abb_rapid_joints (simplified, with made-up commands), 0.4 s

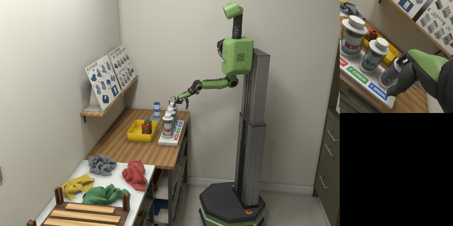R joints -24 20 118 -50 23, 385 -255 188, 15 -5 -99, 98 -14 15, 59, tips 15 0 124, 22 103 124, 6 43 74, -10 40 66. Torso joints 939. Base. Camera 848 2256 1141, -14 -92 -37, -99 15 -1
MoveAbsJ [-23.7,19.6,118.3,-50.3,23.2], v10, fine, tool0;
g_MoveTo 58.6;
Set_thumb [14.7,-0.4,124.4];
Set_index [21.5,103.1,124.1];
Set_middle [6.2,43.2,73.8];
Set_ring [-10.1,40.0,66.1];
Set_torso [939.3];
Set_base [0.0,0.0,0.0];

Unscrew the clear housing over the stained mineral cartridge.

MoveAbsJ [-22.9,25.2,115.7,-52.2,37.8], v100, fine, tool0;
g_MoveTo 50.3;
Set_thumb [14.8,-0.3,124.4];
Set_index [12.7,86.0,126.2];
Set_middle [6.2,43.3,73.7];
Set_ring [-10.1,40.0,65.4];
Set_base [-0.4,0.0,-0.1];
